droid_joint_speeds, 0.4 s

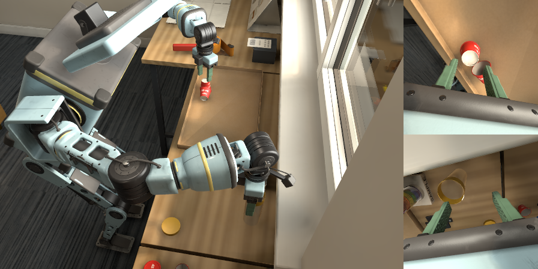R joints 132 32 -92 56 96 -98 24, 658 -301 173, -1 1 -100, 0 -100 -1, 78. L joints 121 74 -88 124 90 -91 100, 416 348 82, 0 0 -100, 77 -64 0, 49. Torso joints 334. Base. Camera 614 -846 1002, -12 67 -73, 98 17 0

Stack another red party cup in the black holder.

[0.00, 0.00, 0.00, 0.01, 0.00, 0.00, 0.01, 0.29, -0.02, 0.05, 0.01, 0.00, -0.01, 0.02, 0.01, 0.56, 0.001, 0.000, 0.000, 0.000]
